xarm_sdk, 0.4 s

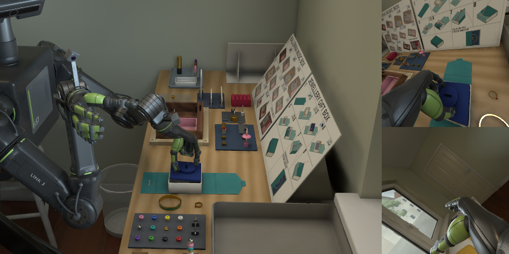R 410 -361 436, 93 -36 8, -36 -93 8, 96, tips 15 -12 123, 21 106 124, 4 106 125, -13 107 122, -28 104 102. L 508 54 63, 8 -26 -96, -75 -65 11, 35, tips 15 -13 124, 15 -80 125, 6 -45 64, -10 -41 57, -22 -41 52. Base. Camera 656 -1288 900, -9 88 -46, 99 10 0
right.set_servo_cartesian([410.0, -360.7, 436.5, 45.4, -83.6, 113.5])
right.set_gripper_position(850)
right.move_thumb(14.9, -12.0, 123.1)
right.move_index(21.1, 105.6, 124.2)
right.move_middle(3.9, 106.3, 125.3)
right.move_ring(-12.6, 106.7, 121.6)
right.move_little(-28.2, 104.4, 102.2)
left.set_servo_cartesian([507.8, 54.1, 62.7, 173.3, -14.1, -47.5])
left.set_gripper_position(309)
left.move_thumb(15.0, -12.6, 124.3)
left.move_index(14.8, -80.2, 125.1)
left.move_middle(6.4, -44.7, 63.9)
left.move_ring(-9.6, -41.4, 57.4)
left.move_little(-21.6, -40.8, 51.9)
base.move(0.0, 0.0, 0.0)

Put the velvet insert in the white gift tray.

right.set_servo_cartesian([410.1, -360.7, 436.5, 45.2, -83.5, 113.7])
left.set_servo_cartesian([507.7, 53.8, 52.4, 174.0, -14.2, -47.7])
left.set_gripper_position(171)
left.move_thumb(15.4, -18.9, 123.9)
left.move_index(16.1, -73.8, 124.6)
left.move_middle(6.4, -44.8, 63.9)
left.move_ring(-9.8, -40.9, 57.8)
left.move_little(-21.3, -40.8, 51.9)
base.move(-0.3, 0.0, 0.0)
